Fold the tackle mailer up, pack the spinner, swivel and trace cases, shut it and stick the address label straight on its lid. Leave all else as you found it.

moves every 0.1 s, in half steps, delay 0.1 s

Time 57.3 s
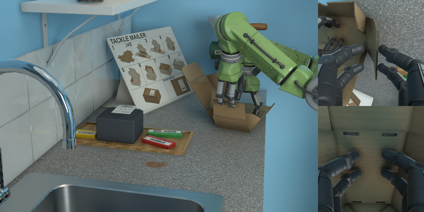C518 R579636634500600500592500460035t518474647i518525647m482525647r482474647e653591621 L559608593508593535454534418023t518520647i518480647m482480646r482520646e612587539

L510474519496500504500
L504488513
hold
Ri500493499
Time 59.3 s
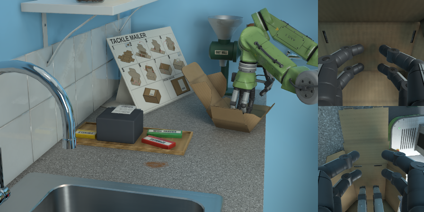C518 R593620656497600494588500453035t518474646i518525647m482526647r482475646e658585625 L575633626494600502453499412024t518520646i518480647m482480646r482520646e615589560

L500526497
L500520497
hold
Lt500499501i500498501
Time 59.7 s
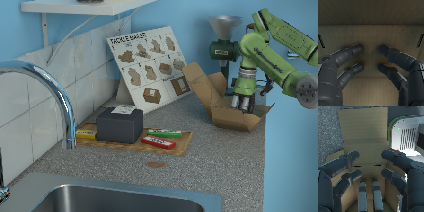C518 R594619656497600494588500453035t518474647i518525647m482526647r482475646e658585625 L575636627494600503453500412023t518520646i518481646m482480646r482520646e615592559

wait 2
Li500498502
Li500498502
R497500500
Lt500500501i500497502
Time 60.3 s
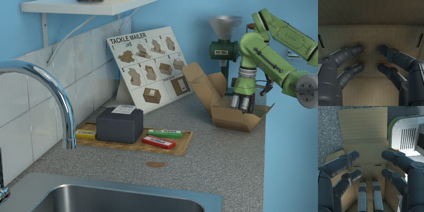C518 R593620656497600494588500453035t518474647i518525647m482526647r482475646e658585626 L575636627494600503453500412023t518520646i518481646m482480646r482520646e615592560

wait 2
Rt500496501i500504501m500503500r500496501 Lt500500501i500496502
Rt500477503i500524503m500523502r500476503
Rt500450497i500552497m500551497r500448497
Rt500436484i500567485m500563487r500434486 Lt500500501
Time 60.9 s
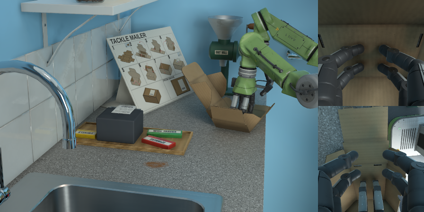C518 R593620656497600494588500453046t518468648i518531648m482531648r482470648e658585626 L575636627494600503452500412023t519520646i518481646m482480646r482520646e615592560

Rt500448479i500556479m500556479r500443479
Rt500470482 Li500495502
Lt500500502i500495503
hold
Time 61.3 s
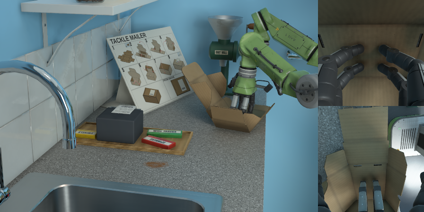C518 R593620656497600494588500453126t518408634i518597633m482597633r482402633e658585626 L575636627494600503452500412023t519520646i518481646m482480646r482520646e615592560

Rt500494495i500502498
Rt500499497m500501499
R499504499500500503500t500500499 Li500494502
R502518487503498517500 Lt500501500
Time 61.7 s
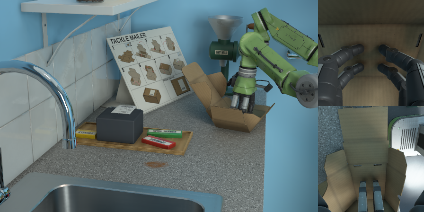C518 R593620656497600494588500453126t518399628i518602629m482602629r482398629e658585626 L575636627494600503452500412022t519519647i518481647m482480646r482520646e615592560

R506532472505496531500
R506536469504496533500e567564463
R500534480501498521500
R493532493497500508500 Li500493502
